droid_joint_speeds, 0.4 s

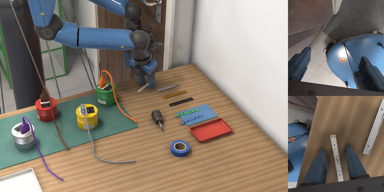R joints -17 -1 87 12 -76 128, 429 -65 795, 10 24 -97, 92 -39 0, 38. L joints -13 -16 93 1 -72 169, 328 154 746, 8 -4 -100, -41 -91 0, 94. Torso joints 772. Camera 757 -1558 1898, -18 77 -61, 97 24 2

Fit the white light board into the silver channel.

[0.00, 0.00, 0.00, -0.01, 0.01, 0.00, 0.72, 0.00, 0.00, 0.00, 0.00, 0.00, 0.00, 0.00, 0.000]
